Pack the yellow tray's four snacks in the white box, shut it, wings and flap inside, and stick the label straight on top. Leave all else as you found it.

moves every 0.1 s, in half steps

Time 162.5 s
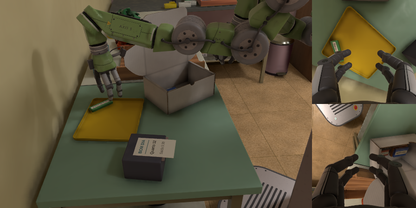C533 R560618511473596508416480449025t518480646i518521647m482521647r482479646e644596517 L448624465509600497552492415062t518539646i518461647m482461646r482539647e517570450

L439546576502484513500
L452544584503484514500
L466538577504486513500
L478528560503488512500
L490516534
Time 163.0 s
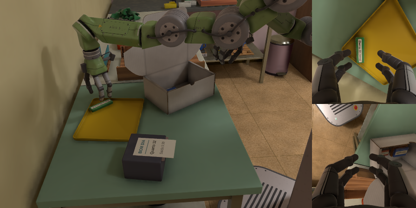C533 R560618511473596508416480449025t518480646i518521647m482521647r482479646e644596517 L435635483502600499564498423062t518539646i518461647m482461646r482539647e507567460

hold
L502500504
hold
L503498501501500502500
hold
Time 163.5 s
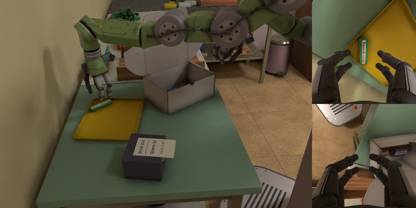C533 R560618511473596508416480449025t518480646i518521647m482521647r482479646e644596517 L434636485500600500564500423062t518539646i518461647m482461646r482539647e507567460

hold
hold
hold
L504498500
hold
L504498500
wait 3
L504504500t500494500i500506500m500506500r500494500
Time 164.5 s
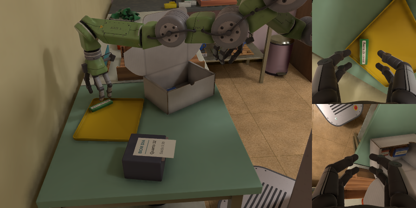C533 R560618511473596508416480449025t518480646i518521647m482521647r482479646e644596517 L434636485500600500564500423062t518539646i518461647m482461646r482539647e508568460

L505512502t500489500i500511500m500511500r500489500
L505522502t500488500i500512500m500512500r500488500
L505526502t500495500i500508499m500507499r500493499
L506526504t500484495i500524492m500524493r500476492
L507524501t500499500i500502500m500501500r500498500
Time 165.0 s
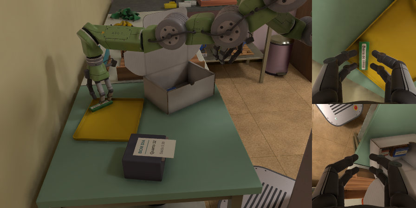C533 R560618511473596508416480449025t518480646i518521647m482521647r482479646e644596517 L435643486500600500564500423024t518522644i518482644m482481644r482519644e508570461

L504520500t500489497i500515496m500515496r500485496
L504516500t500506502i500491503m500491503r500509503
L503512501r500507502
L504514500i500490503
L504512498t500502501
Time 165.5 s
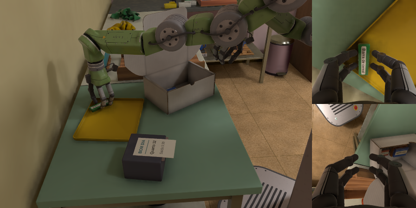C533 R560618511473596508416480449025t518480646i518521647m482521647r482479646e644596517 L436648486500600500564500423034t518526646i518475646m482475646r482525646e508571461

L504512498
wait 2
Li500499500
hold
Lt500497500i500503500m500502500r500498500
L504500500t500495500i500505500m500504500r500496500
L504502500m500504500
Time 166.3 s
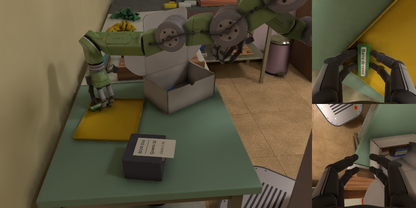C533 R560618511473596508416480449025t518480646i518521647m482521647r482479646e644596517 L436649486500600500564500423031t518523646i518476647m482476646r482524646e508572461

Lt500496500i500504500m500504500r500496500
Lt500499500m500502500r500498500
Lt500495498i500507498m500506498r500494498
L504498498t500495498i500509497m500507498r500493498
L504472498t500494498i500509497m500508498r500492498
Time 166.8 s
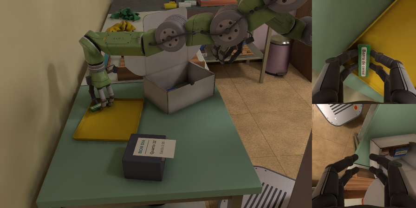C533 R560618511473596508416480449025t518480646i518521647m482521647r482479646e644596517 L436649486500600500564500423025t518520646i518479646m482479646r482521646e508572461

L505442493499500498500
L514424469496502497500i500508498
L527424442494504492500e516498474
L534432423492506488500
L538440414492508488500
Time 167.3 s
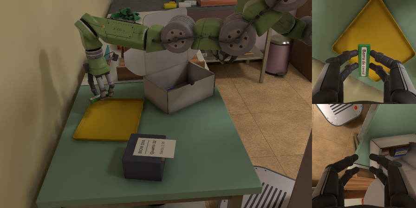C533 R560618511473596508416480449025t518480646i518521647m482521647r482479646e644596517 L441631473505600496561494421025t518520646i518479646m482479646r482520646e512571456

L550444420492508488500
L563446433492506488500
L583456464495506494500
L600468496501506497500
L606478526504504500500
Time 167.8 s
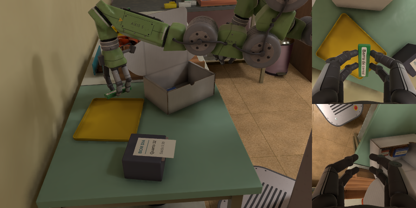C533 R560618511473596508416481449025t518480646i518521647m482521647r482479646e644596517 L462619462509599493556490418025t518520646i518479646m482479646r482520646e528571449

L602488546505502502500
L597496557506500504500e583516502
L593502563507500505500
L592504564509500505500
L592504566509500505500
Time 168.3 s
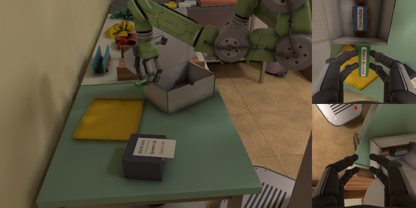C533 R560618511473596508416480449025t518480646i518521647m482521647r482479646e643596517 L487619478502600500556498417025t518520646i518479646m482479646r482520646e551577448

L592504569509500505500
L592504569510502506500
L593506568510502506500
L593506568510500506500
L591504567510500506500
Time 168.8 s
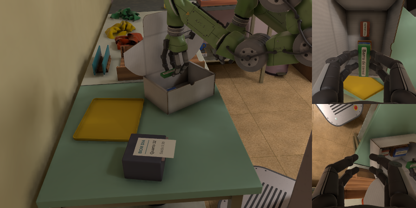C533 R560618511473596508416480449025t518480646i518521647m482521647r482479646e643596517 L511620497495600507555509417025t518520646i518479646m482479646r482520646e567585445

L587504564510500506500
L576506554507500505500
L559504543506502504500
L534502524
hold
